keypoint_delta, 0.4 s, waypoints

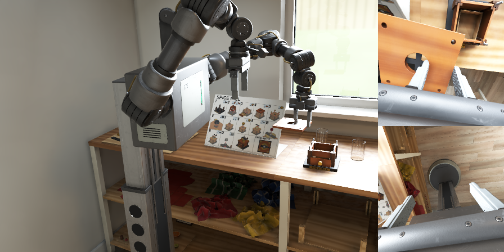R 158 287 1169, 0 100 0, -39 0 -92, 110. L 478 531 1485, 0 100 0, 82 0 -57, 45. Base. Camera 755, -2 33 95, 100 6 0

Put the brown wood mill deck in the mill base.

R501500500 L589587521498500513507501490 B500500500
